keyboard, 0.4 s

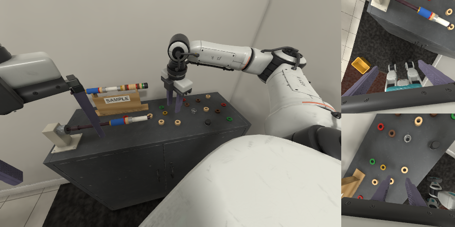R 14 330 440, -4 98 19, 62 18 -76, 47. L -214 207 129, 0 100 0, 72 0 70, 128. Head -44 40. Camera 455, 0 65 76, 100 0 0

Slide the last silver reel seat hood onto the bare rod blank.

R> d84 f54 w61 i17 q8 l24
